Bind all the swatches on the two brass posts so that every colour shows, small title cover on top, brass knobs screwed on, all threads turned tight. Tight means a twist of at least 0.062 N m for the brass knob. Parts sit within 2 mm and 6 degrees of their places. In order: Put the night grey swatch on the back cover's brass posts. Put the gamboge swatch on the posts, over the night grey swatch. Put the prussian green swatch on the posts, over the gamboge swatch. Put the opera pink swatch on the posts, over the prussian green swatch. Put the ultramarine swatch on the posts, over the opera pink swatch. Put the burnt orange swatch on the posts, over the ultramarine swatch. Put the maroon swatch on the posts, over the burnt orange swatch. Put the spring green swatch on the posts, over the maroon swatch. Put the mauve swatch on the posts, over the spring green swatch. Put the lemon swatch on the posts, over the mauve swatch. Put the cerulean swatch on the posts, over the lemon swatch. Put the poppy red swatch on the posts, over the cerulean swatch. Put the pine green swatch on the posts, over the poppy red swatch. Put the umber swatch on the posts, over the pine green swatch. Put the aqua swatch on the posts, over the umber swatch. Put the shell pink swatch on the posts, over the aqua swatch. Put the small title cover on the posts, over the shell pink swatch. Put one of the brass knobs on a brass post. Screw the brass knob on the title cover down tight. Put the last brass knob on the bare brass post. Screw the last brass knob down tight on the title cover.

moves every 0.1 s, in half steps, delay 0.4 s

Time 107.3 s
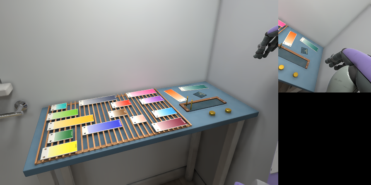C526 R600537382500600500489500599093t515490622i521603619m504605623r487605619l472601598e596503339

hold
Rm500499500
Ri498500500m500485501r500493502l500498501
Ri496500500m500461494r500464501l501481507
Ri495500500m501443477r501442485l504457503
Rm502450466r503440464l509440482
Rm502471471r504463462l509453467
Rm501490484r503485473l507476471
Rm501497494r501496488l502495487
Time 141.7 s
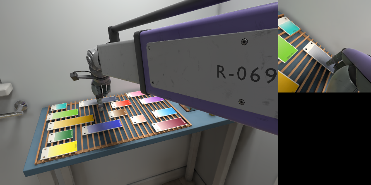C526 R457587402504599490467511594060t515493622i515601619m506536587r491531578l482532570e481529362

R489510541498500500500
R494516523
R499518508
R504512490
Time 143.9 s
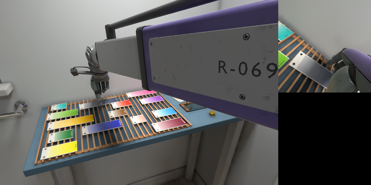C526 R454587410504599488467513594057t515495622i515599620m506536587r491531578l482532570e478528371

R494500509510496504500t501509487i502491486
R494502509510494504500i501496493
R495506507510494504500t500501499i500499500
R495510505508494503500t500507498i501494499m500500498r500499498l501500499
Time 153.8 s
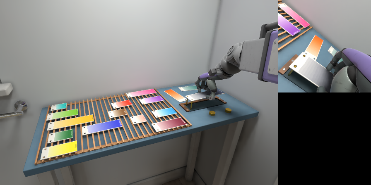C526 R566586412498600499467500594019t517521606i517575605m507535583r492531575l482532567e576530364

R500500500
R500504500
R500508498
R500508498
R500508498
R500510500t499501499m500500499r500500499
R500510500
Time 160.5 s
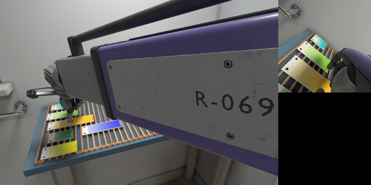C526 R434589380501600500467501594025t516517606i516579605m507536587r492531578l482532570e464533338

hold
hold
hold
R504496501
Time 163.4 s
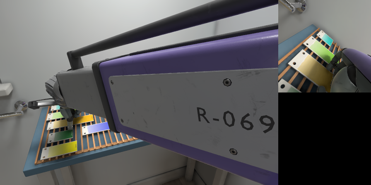C526 R434596381500600500467500594019t517522605i517576605m507535583r492530576l482531568e464538339

R502494498
R502480498
R504458501
R516432503
R535412508
R566420515
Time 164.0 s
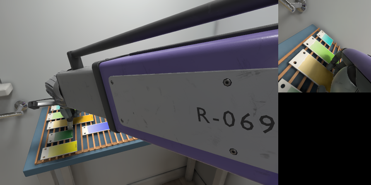C526 R434596380500600500467500594018t517522605i516577605m507535582r492530574l482531567e464538339

R596440522
R617468528
R623488529
R625498529
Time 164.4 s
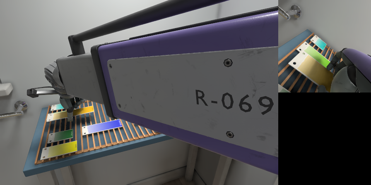C526 R437585381500600500467500594018t517522605i516577605m507535582r492530574l482531567e467528339

R627500529
R627498529
R625498529
R625498529
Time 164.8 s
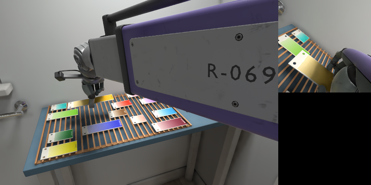C526 R457577386500600500467500594018t517522605i516577605m507535582r492530574l482531567e485522342

R627498529
R627498531
R625498531
R625498531
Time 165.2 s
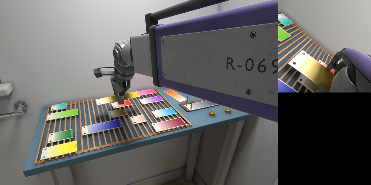C526 R484577393500600499467500594018t517522605i516577605m507535582r492530574l482531567e510521346

R625498529
R625498529
R625500529
R625500529
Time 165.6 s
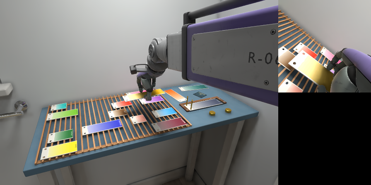C526 R508577399500600499467500594018t517522605i516577605m507535582r492530574l482531567e530521351

R623498529
R623498529
R623498529
R619500528
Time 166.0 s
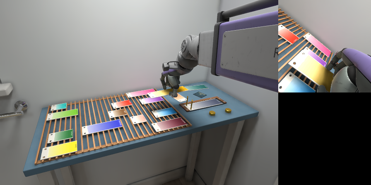C526 R529577404499600499467500594018t517522605i516577605m507535582r492530574l482531567e545521355

R608502524t499500500
R578512517
R549518510
R521516506
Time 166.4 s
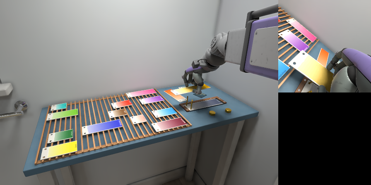C526 R556577410499600500467500594018t517522605i516577605m507535582r492530574l482531567e569522362

R508506501
hold
hold
hold
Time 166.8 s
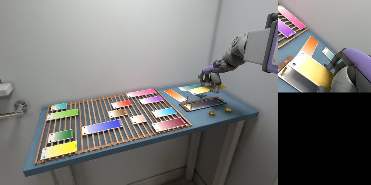C526 R570579414500600499467500594019t516521605i516576605m507535582r492530574l482531567e579524365

hold
R498500498
hold
R498498500
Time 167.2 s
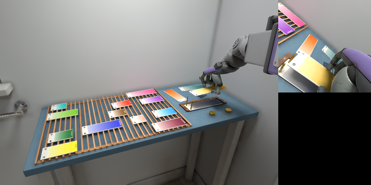C526 R571580414500600500467500594019t516521605i516576605m507535582r492530574l482531567e579524365

hold
hold
R500500498
R497502495
R491506494
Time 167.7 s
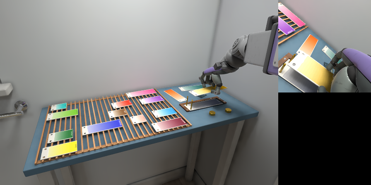C526 R570580414500600499467500594019t516521605i516576605m507535582r492530574l482531567e578524365

R485510491500500502500
R483514491
R487512492500502502500
R492510497
R498508498
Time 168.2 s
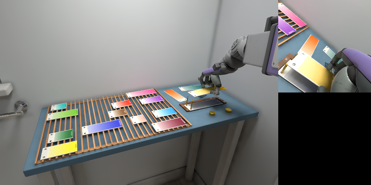C526 R569581413500600499467500594019t516521605i516576605m507535582r492530574l482531567e578525364

R500508500
R500508498
R500510498
R500508498
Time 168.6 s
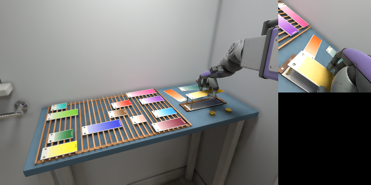C526 R567583412499600499468500595019t516521605i516576605m507535582r492530574l482531567e576527363

R500504500
hold
hold
hold
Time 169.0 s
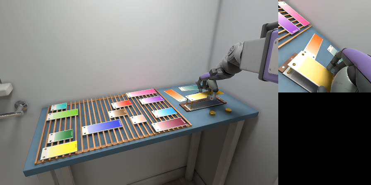C526 R567585412499600499468500595019t516521605i516576605m507535582r492530574l482531567e576529363

R500502498
R502504498
R502506498
R500508498
R500510498
R500510500t500501500
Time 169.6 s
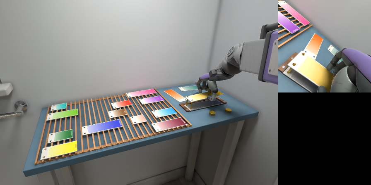C526 R567586412499600499468500595019t516521605i516576605m507535582r492530574l482531567e576529363

R500510500
R500510500t501502500
R500508498
R500508498
